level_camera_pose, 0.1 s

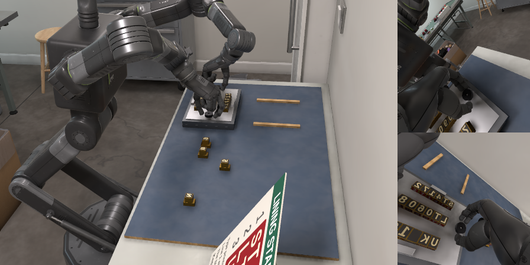R -1 733 1234, 0 100 0, 96 0 -28, 32, tips 15 23 124, 24 71 126, 6 71 125, -10 41 64, -22 40 58. L 32 733 1417, 0 100 0, 85 0 -53, 32, tips 15 -23 124, 24 -71 125, 6 -71 126, -10 -41 64, -22 -40 58. Base. Camera 1670, -2 55 84, 100 5 0
R500683559500600500596500472032t500500500i500500500m500500500r500500500l500500500 L508683604500600500585500447032t500500500i500500500m500500500r500500500l500500500 B500500500

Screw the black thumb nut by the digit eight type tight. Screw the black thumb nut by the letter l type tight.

R500683558500600500599500515032m500499500r500500502l500500501 L508683604500600500599500488032t500499500r500501501l500500501
